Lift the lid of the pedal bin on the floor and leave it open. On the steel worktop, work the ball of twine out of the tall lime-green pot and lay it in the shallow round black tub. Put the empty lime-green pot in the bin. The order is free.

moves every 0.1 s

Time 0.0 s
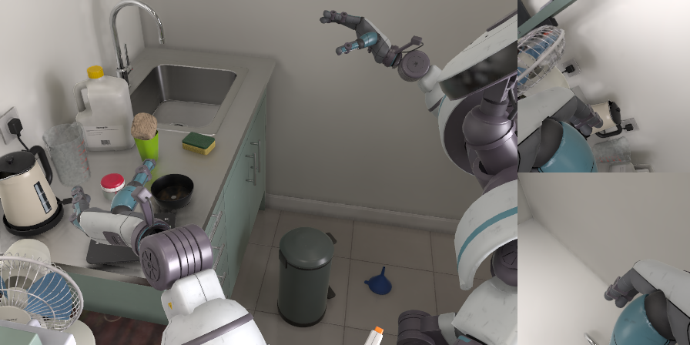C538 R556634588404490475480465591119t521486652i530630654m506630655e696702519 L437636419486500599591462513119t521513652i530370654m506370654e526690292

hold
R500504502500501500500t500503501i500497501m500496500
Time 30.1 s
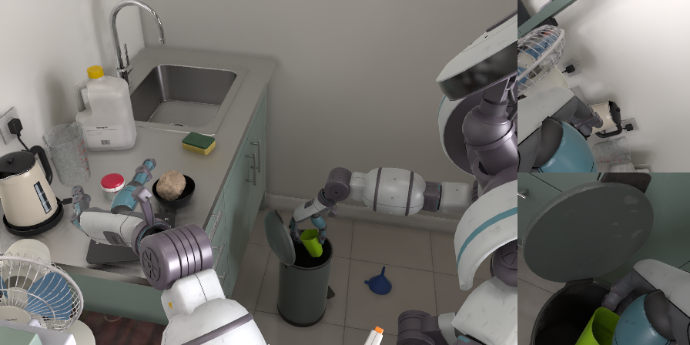C538 R546803546518598491407520532051t522520653i530592654m505592654e668726510 L437636419486500599591462513119t521513652i530370654m506370654e526690292

R500545499498502498500e484511489
R500545499497503497500
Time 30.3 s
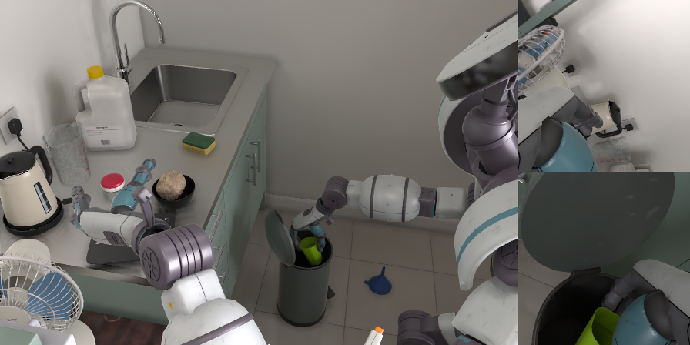C538 R546812546519598489408522533051t522520653i530592654m505592654e665728508 L437636419486500599591462513119t521513652i530370654m506370654e526690292

R500545498497503496500
R499544499497503496500
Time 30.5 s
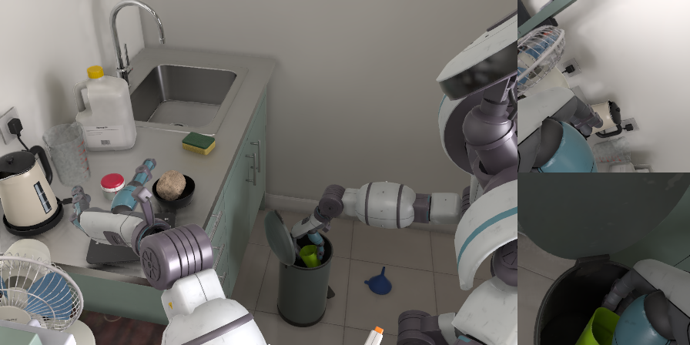C538 R546822545522597486410526534051t522520653i530592654m505592654e660731506 L437636419486500599591462513119t521513652i530370654m506370654e526690292

R499544498497503497500
R499544499497504496500
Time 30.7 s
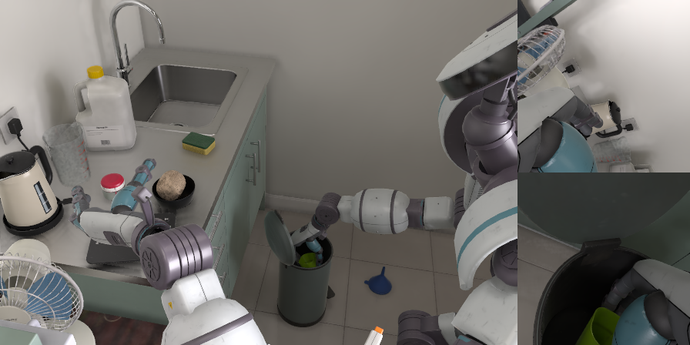C538 R546831545524596483411529536051t522520653i530592654m505592654e655733505 L437636419486500599591462513119t521513652i530370654m506370654e526690292

R499544498496504496500
R498540498496503496500
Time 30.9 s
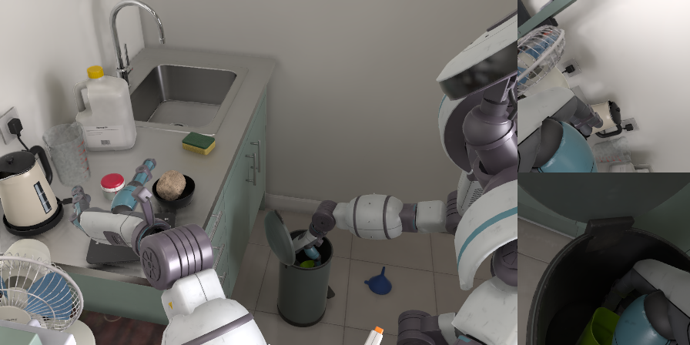C538 R546841544527594479413533537051t522520653i530592654m505592654e649734505 L437636419486500599591462513119t521513652i530370654m506370654e526690292

R498536499497503496500
R498531499498503497500
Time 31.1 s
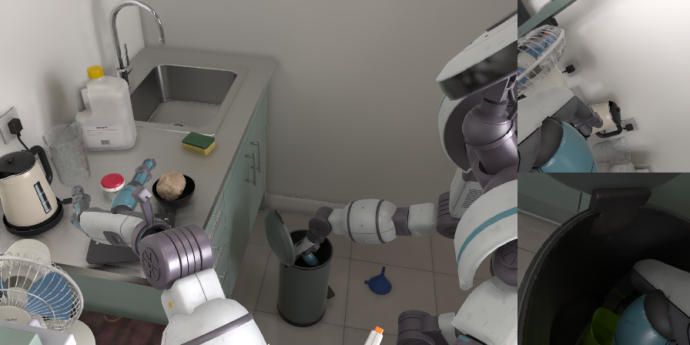C538 R546849544529593476415537538051t522520653i530592654m505592654e643736505 L437636419486500599591462513119t521513652i530370654m506370654e526690292

R499526499498502497500
R499521499498502498500
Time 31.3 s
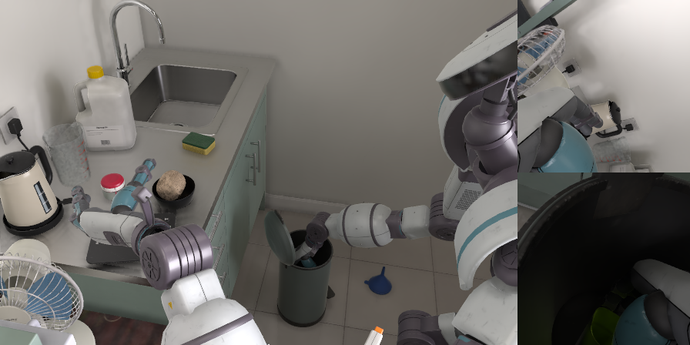C538 R546853544531592474416539539051t522520653i530592654m505592654e638736504 L437636419486500599591462513119t521513652i530370654m506370654e526690292

R498517499499502498500
R499514499499501499500
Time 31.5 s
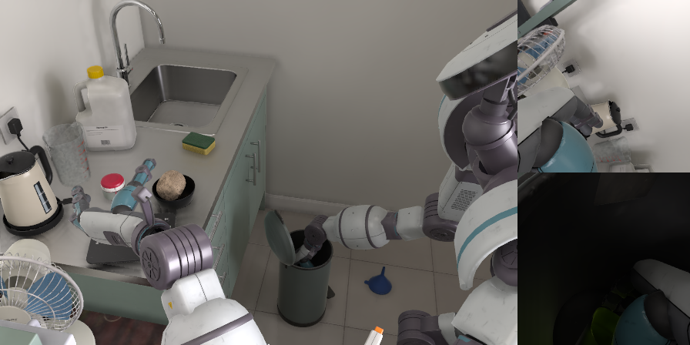C538 R546857543532591472418541539051t522520653i530592654m505592654e634737504 L437636419486500599591462513119t521513652i530370654m506370654e526690292

R499511500499501499500
R500506500
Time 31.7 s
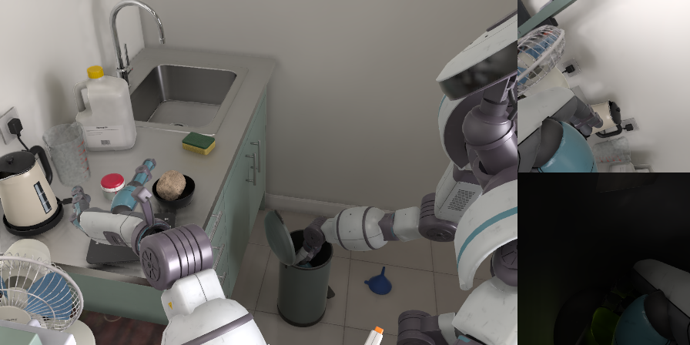C538 R545861543532590471418542540051t522520653i530592654m505592654e632737504 L437636419486500599591462513119t521513652i530370654m506370654e526690292

R500502499
Rt502511498i499494499m501497500
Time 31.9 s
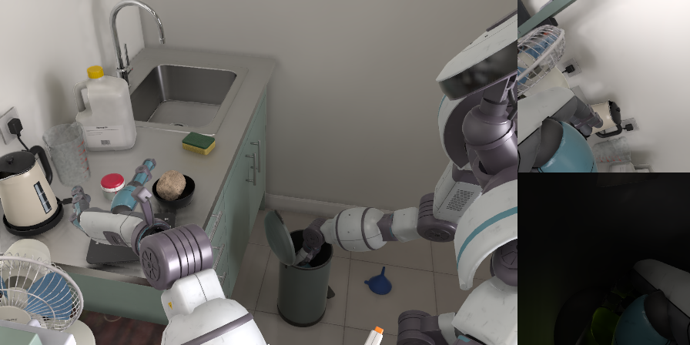C538 R546861543533590471419542540051t522520653i530592654m505592654e631737504 L437636419486500599591462513119t521513652i530370654m506370654e526690292

R500500500
hold
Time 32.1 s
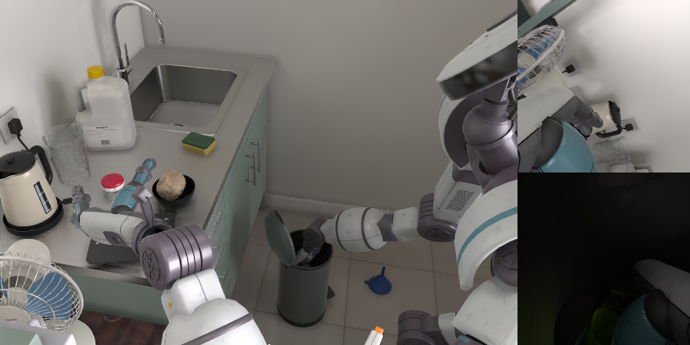C538 R545861543532590471419542540051t523521653i530592654m506592655e631737504 L437636419486500599591462513119t521513652i530370654m506370654e526690292

hold
hold
R500501501
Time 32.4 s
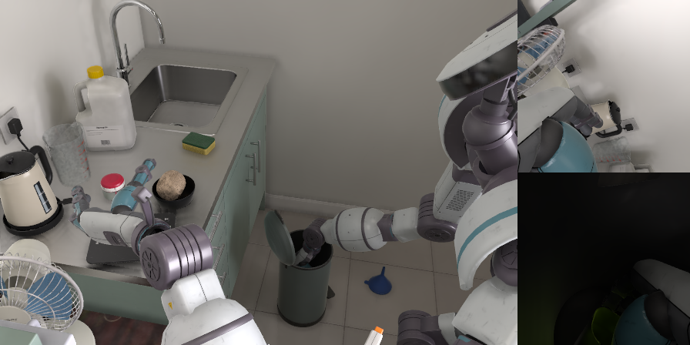C538 R545861543532590471419542540051t523521653i529592654m506592655e631737504 L437636419486500599591462513119t521513652i530370654m506370654e526690292

Rt500510499
hold
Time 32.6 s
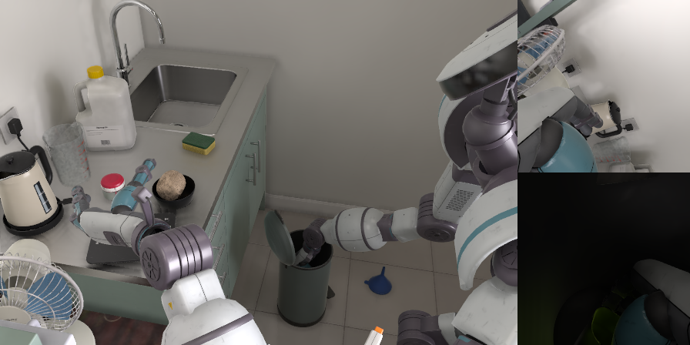C538 R546862543532590471419542540051t523521653i529592654m506592655e631737504 L437636419486500599591462513119t521513652i530370654m506370654e526690292

hold
Rt500505500i500497500m500499500
Rt500501500i500501500m500501500
Rt500499500
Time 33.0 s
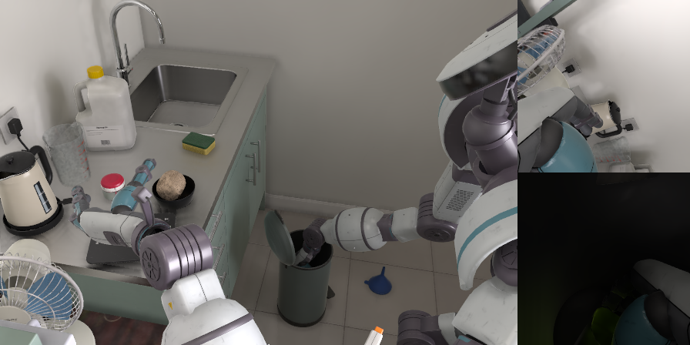C538 R545862543532590471419542540052t523520653i530593655m506592655e631737504 L437636419486500599591462513119t521513652i530370654m506370654e526690292

Ri500501500m500501500
Rt500499500m500501500
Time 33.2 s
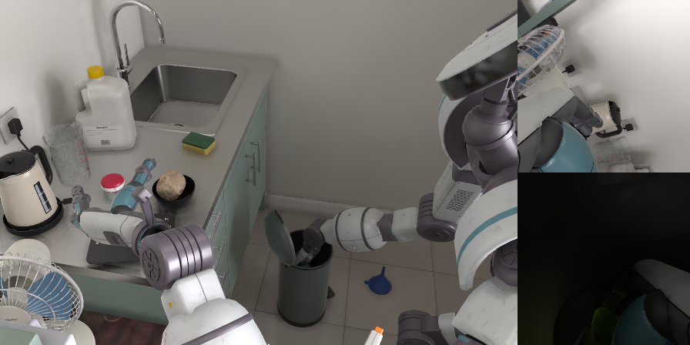C538 R545862543532590471419542540054t523519653i530594655m506593655e631737504 L437636419486500599591462513119t521513652i530370654m506370654e526690292

Rt500499500i500501500
Rt500495500i500506500m500505500
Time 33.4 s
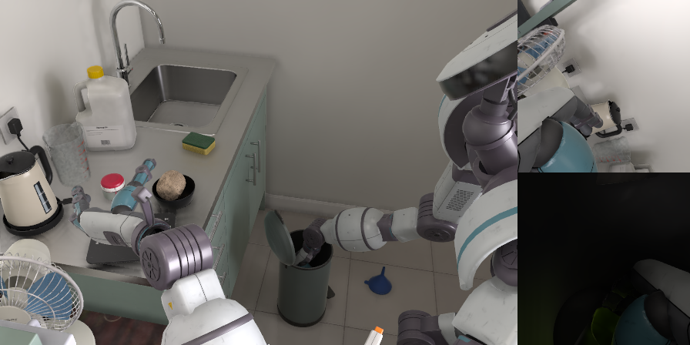C538 R545862543532590471419542540055t523519653i530594655m506594655e631737504 L437636419486500599591462513119t521513652i530370654m506370654e526690292

Rt500493500i500509500m500509500
Rt499493500i500509500m500510500
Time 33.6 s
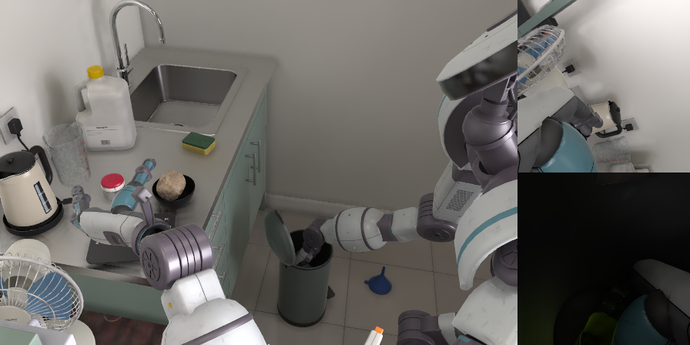C538 R545862543532590471419542540063t523515653i530599655m506598655e631737504 L437636419486500599591462513119t521513652i530370654m506370654e526690292

Rt499496500
Rt499499500
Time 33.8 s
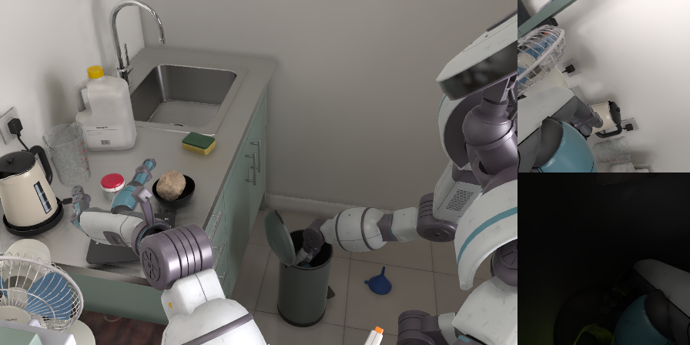C538 R545862543532590471419542540072t522511653i530604655m506604655e631737504 L437636419486500599591462513119t521513652i530370654m506370654e526690292

hold
R501496500
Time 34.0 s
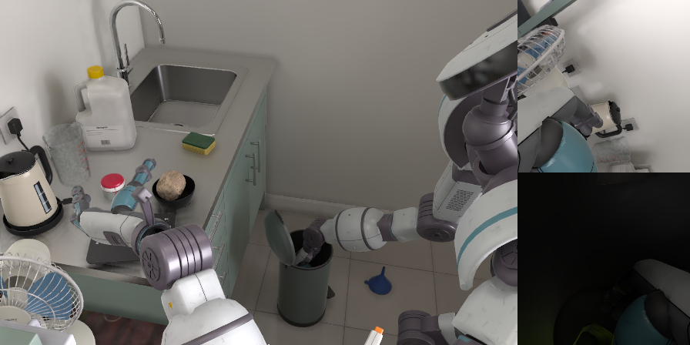C538 R545861543532590471419542540073t522511653i530604655m506605655e631737504 L437636419486500599591462513119t521513652i530370654m506370654e526690292

R501489500501499501500
R501481500502498502500
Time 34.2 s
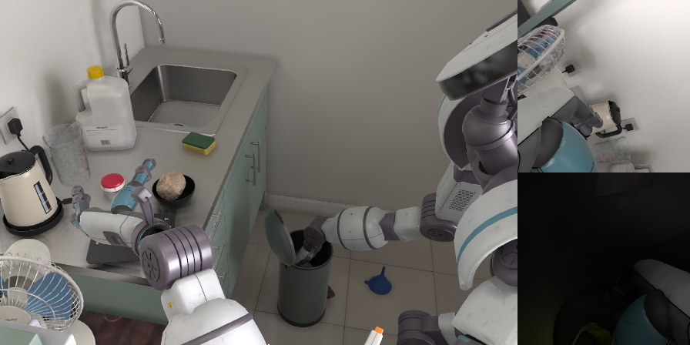C538 R546859543532591472418541540073t522512653i530604655m506605655e633737504 L437636419486500599591462513119t521513652i530370654m506370654e526690292

R501474500503497503500
R502466501503497504500
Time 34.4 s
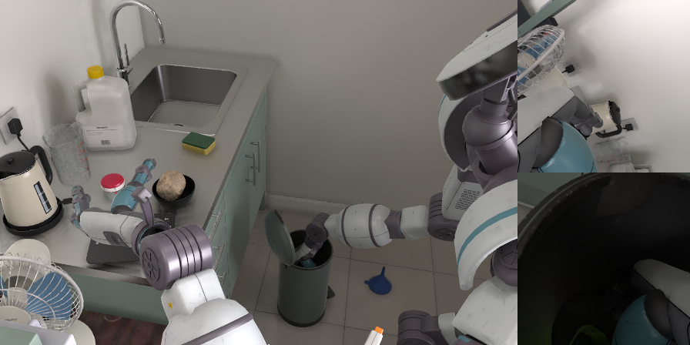C538 R546853544530592475416538539073t522512653i530604655m506605655e638736504 L437636419486500599591462513119t521513652i530370654m506370654e526690292

R502457502504497505500e535495499
R502450503505496505500e536493500
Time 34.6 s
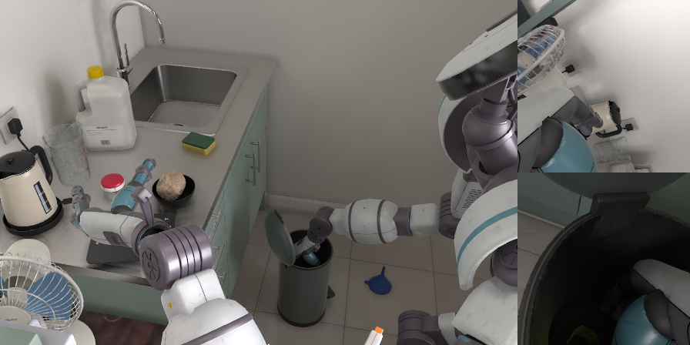C538 R546843544527594479414533538073t522512653i530604655m506605655e646735504 L437636419486500599591462513119t521513652i530370654m506370654e526690292

R502446502505496505500
R502445502504496505500
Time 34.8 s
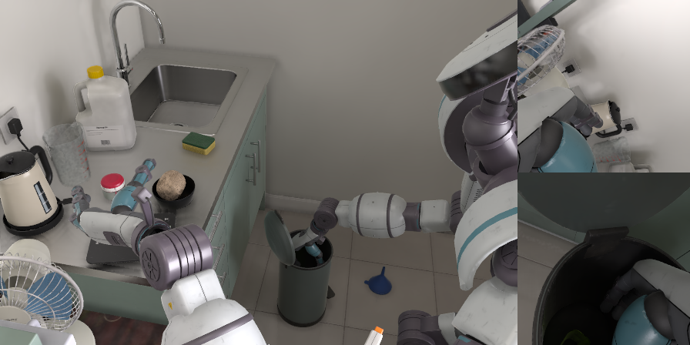C538 R546832545524596484411529537073t522512653i530604655m506605655e653733504 L437636419486500599591462513119t521513652i530370654m506370654e526690292

R501445502504496505500
R501445502504496505500
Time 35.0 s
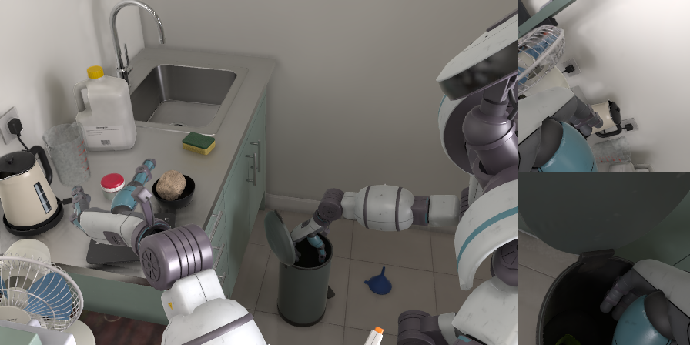C538 R546820545521597488409524535073t522512653i530604655m506605655e660731506 L437636419486500599591462513119t521513652i530370654m506370654e526690292

R501444502503496504500
R500445501502497503500e519488508
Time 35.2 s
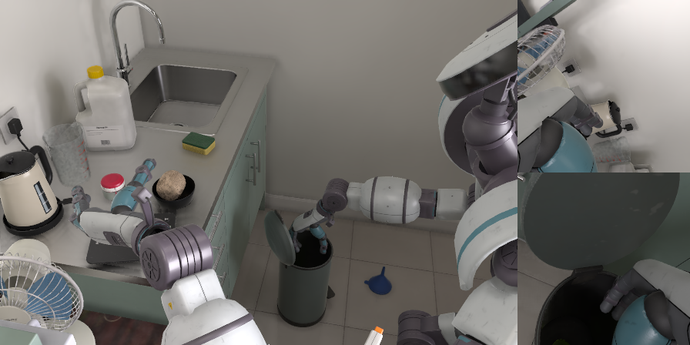C538 R546808545518598491408520533073t522512653i530604655m506605655e666728508 L437636419486500599591462513119t521513652i530370654m506370654e526690292

R499444502502497503500e515489508
R499445501502498503500e514489510
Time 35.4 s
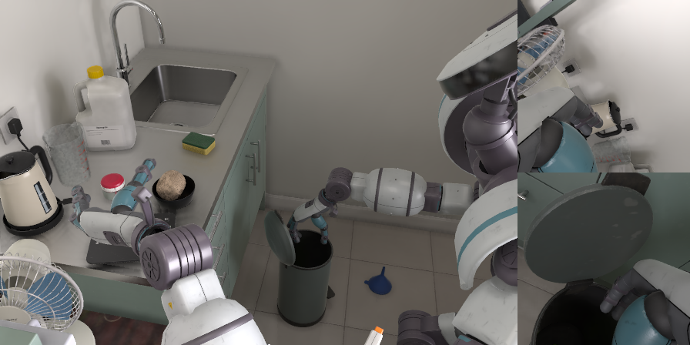C538 R546797546516598493407517531073t521512653i530604655m506605655e669726509 L437636419486500599591462513119t521513652i530370654m506370654e526690292

R500445502502499502500e512489513
R504445503502500503500e515489508
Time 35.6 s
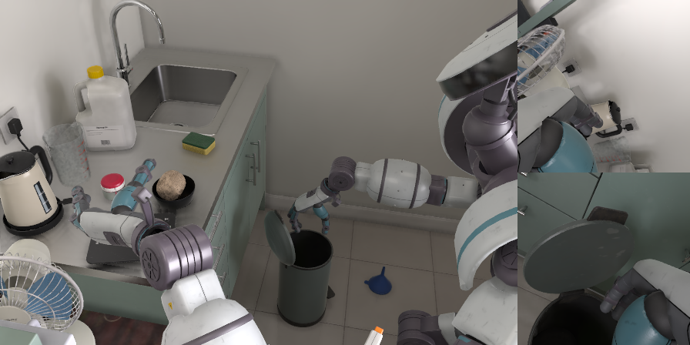C538 R546785546514599495406515531073t521512653i530604655m506605655e672723511 L437636419486500599591462513119t521513652i530370654m506370654e526690292

R510446505503502506500
R515451506503504508500
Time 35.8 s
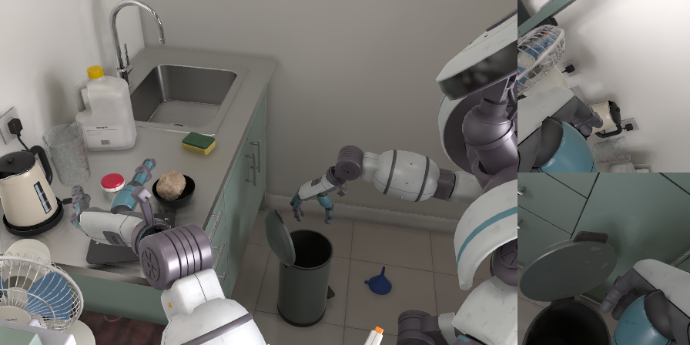C538 R549774547509600497406509533073t521512653i530604655m506605655e677721511 L437636419486500599591462513119t521513652i530370654m506370654e526690292

R515457506503504508500
R512467505503503506500
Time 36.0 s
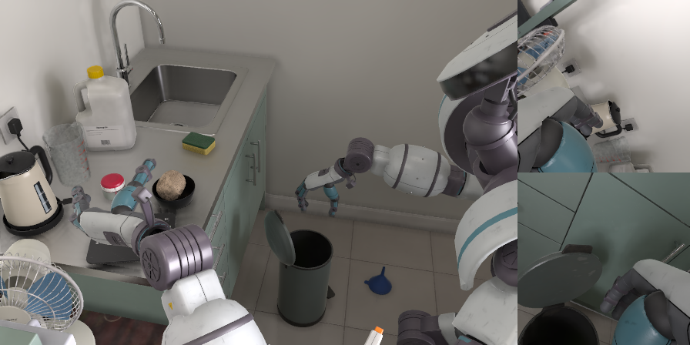C538 R551767548504600498407504535073t521512653i530604655m506605655e682719509 L437636418486500599591462513119t521513652i530370654m506370654e526690292

R508478503502502504500
R504488502
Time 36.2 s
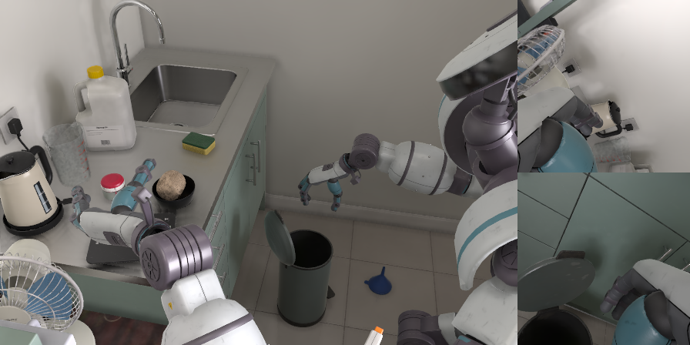C538 R553762549500600500407500537073t521512653i530604655m506605655e685718508 L437636419486500599591462513119t521513652i530370654m506370654e526690292

hold
R500499501
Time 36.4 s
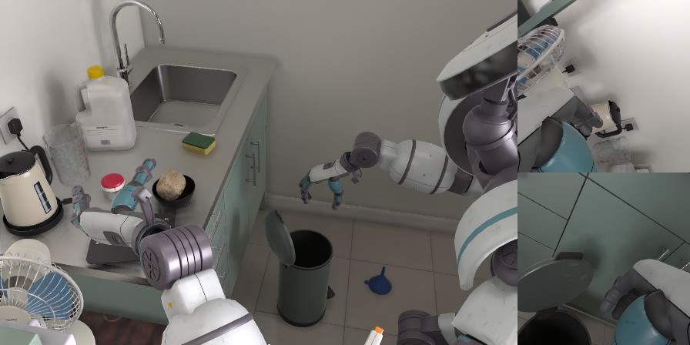C538 R553761549500600500407500537073t521512653i530604655m506605655e686717508 L437636419486500599591462513119t521513652i530370654m506370654e526690292

hold
R500500500
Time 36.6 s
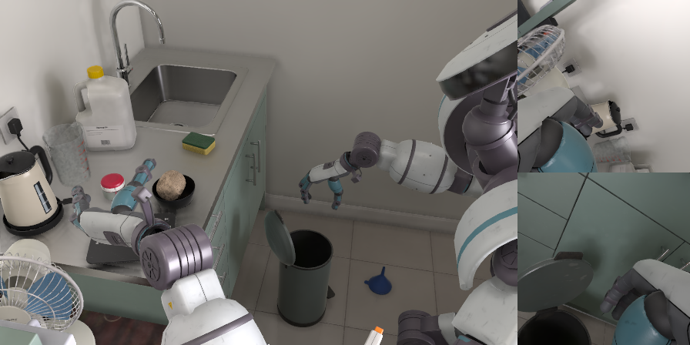C538 R553761549501600500407501537073t521512653i530604655m506605655e686717508 L437636419486500599591462513119t521513652i530370654m506370654e526690292

hold
hold
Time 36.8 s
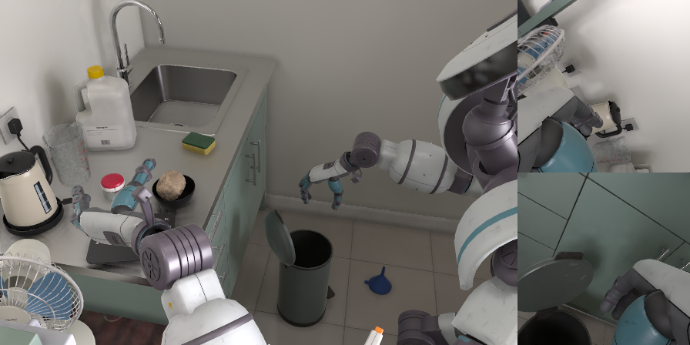C538 R553761549501600500407501537073t521512653i530604655m506605655e686717508 L437636419486500599591462513119t521513652i530370654m506370654e526690292

hold
hold
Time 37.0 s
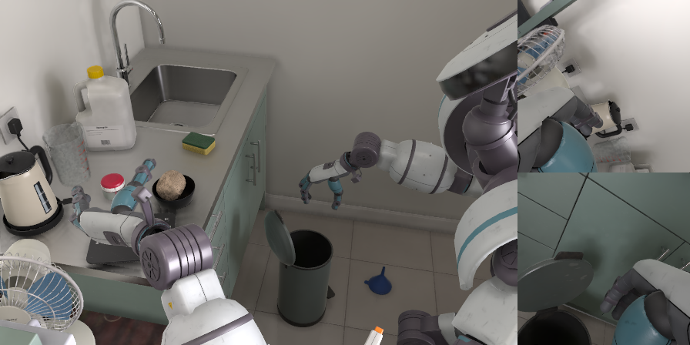C538 R553761549501600500407501537073t521512653i530604655m506605655e686717508 L437636419486500599591462513119t521513652i530370654m506370654e526690292

done
